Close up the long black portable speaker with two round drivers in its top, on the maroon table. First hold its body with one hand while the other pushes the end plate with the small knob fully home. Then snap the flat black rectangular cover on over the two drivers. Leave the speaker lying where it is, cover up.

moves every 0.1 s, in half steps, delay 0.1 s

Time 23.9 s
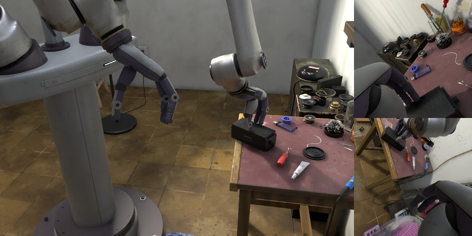C529 R483587413486591460595523521090t517498637i527604638m505604638r483605634 L559634482504600504432506427035t514475637i525425638m506422638r487431634

L498520502500500500500
L498514500
L498508500
L498502500
L498498500
hold
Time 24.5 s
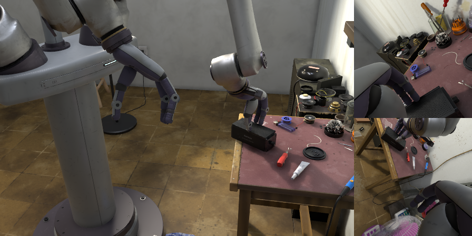C529 R483587413486591460595523521090t517498637i527604638m505604638r483605634 L559634482504600504432505427035t514475637i525425638m506422638r487431634

hold
L500494500t503481496i499512497m500507498r500499500
L500490500t503490498i500503499m500500499r499492501
L500488500t502508500i501488500m500488500r498481501
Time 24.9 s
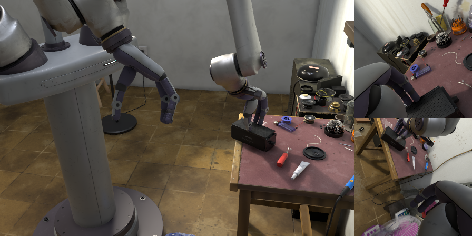C529 R483587413486591460595523521090t517498637i527604638m506604638r483605634 L559633482504600504432506427035t514475637i525425638m505422638r487431634

L500486500t502520500i502477500m500484500r498477500
L500476500t501523500i502477499m500481500
L500464500i501486499r499486499
L494448502t500506500
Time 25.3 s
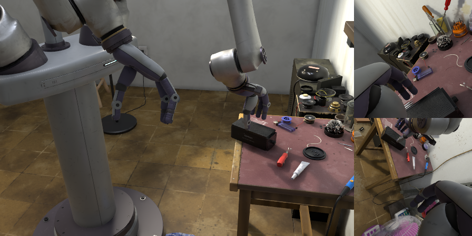C529 R483587413486591460595523521090t517498637i527604638m506604638r483605634 L559630482504600504432506427068t516491637i526405638m505407638r485408635

L488436506502502502500
L478430512502506504500
L470432518502508504500
L466442519504508504500
